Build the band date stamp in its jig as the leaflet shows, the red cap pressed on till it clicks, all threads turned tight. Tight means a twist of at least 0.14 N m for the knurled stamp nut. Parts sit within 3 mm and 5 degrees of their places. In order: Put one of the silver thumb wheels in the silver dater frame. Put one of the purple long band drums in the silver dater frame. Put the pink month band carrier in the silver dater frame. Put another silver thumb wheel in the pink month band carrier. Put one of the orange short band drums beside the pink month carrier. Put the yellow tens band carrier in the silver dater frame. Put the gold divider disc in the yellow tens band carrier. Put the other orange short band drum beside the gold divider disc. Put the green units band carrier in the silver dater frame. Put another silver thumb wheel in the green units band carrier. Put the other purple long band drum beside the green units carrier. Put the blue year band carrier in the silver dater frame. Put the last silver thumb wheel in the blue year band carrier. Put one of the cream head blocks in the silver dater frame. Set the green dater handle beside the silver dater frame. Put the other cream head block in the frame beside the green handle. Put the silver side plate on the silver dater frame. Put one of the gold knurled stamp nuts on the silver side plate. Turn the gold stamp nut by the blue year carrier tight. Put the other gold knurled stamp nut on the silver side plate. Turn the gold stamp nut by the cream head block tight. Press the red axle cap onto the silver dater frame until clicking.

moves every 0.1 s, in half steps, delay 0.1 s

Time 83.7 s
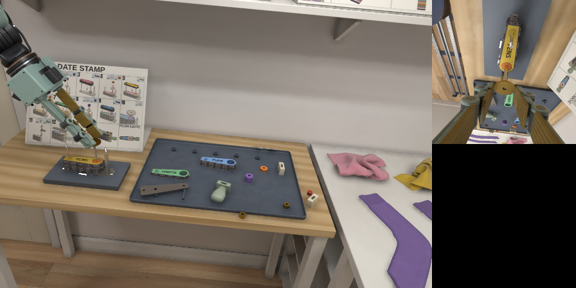C531 R416621460561579496507500600043e382464388

R500500500500500502500
hold
hold
hold
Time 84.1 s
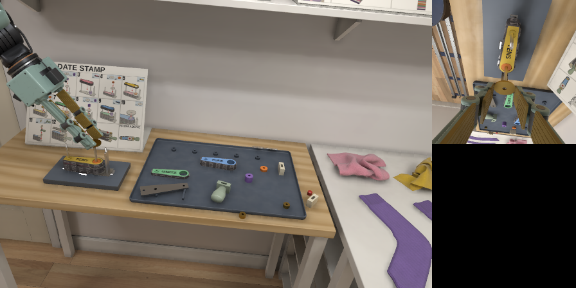C531 R416621460560580496507499600043e382464388

R500504500
R502510500
R502512502
R500510500
R500510500
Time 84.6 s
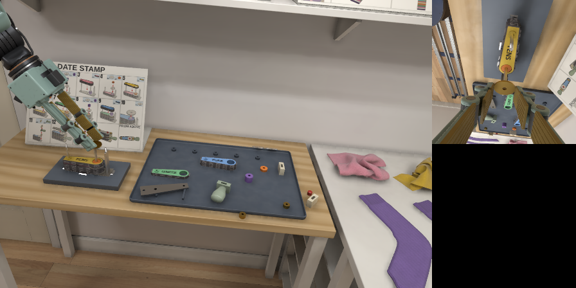C531 R416623460560580496507500600043e382465389

R500510500
R500508500
hold
hold
